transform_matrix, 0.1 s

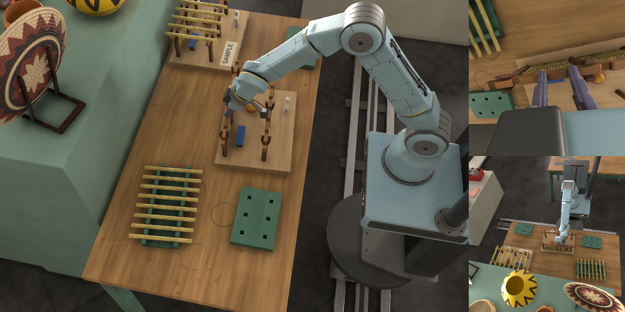R 647 -19 165, 42 2 -91, 5 -100 0, 31. Base. Camera 459 825 1294, 10 -52 -85, -98 -19 0
matrix: 0.907 0.054 0.417 0.647 0.051 -0.999 0.019 -0.019 0.417 0.005 -0.909 0.165; gripper: 0.031
base: 0.000 0.000 0.000

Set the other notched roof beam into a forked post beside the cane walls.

matrix: 0.908 0.055 0.416 0.647 0.052 -0.998 0.018 -0.019 0.417 0.005 -0.909 0.164; gripper: 0.041
